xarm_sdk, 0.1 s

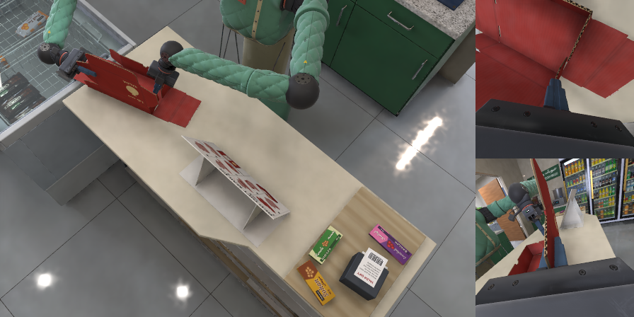R 777 -345 167, -10 100 0, 99 10 -4, 2. L 687 -123 112, 33 -25 -91, -19 93 -32, 0. Base. Camera 1377 581 1499, -39 -18 -90, -51 86 5
right.set_servo_cartesian([777.1, -345.2, 167.3, -85.7, -87.5, 1.4])
right.set_gripper_position(19)
left.set_servo_cartesian([687.3, -123.4, 111.7, -160.6, 15.0, -163.0])
left.set_gripper_position(0)
base.move(0.0, 0.0, 0.0)

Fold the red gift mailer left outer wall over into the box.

right.set_servo_cartesian([776.9, -344.8, 163.8, -89.2, -87.1, 5.1])
right.set_gripper_position(0)
left.set_servo_cartesian([675.9, -97.8, 117.3, -156.9, 6.3, -161.8])
base.move(0.0, -0.1, -0.1)
